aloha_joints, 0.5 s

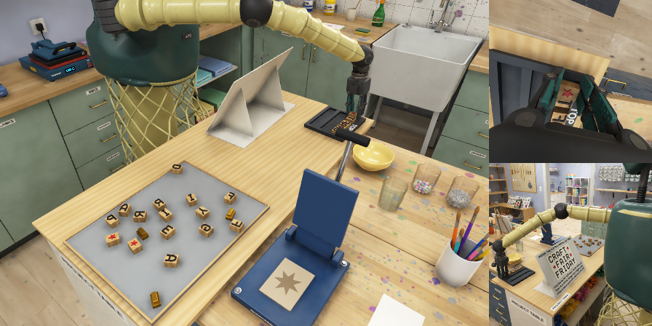R joints 99 -18 46 51 124 59 -28, 851 298 45, 10 -2 -99, 99 -7 10, 33. Torso joints 756. Base. Camera 1212 -1014 770, -46 64 -62, 81 58 0
[1.722, -0.308, 0.802, 0.891, 2.157, 1.038, -0.488, 0.29, 0.756, 0.000, 0.000, 0.000]

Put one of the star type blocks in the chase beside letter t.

[1.672, -0.297, 0.838, 0.805, 2.218, 1.129, -0.587, 0.21, 0.755, 0.000, 0.000, 0.000]
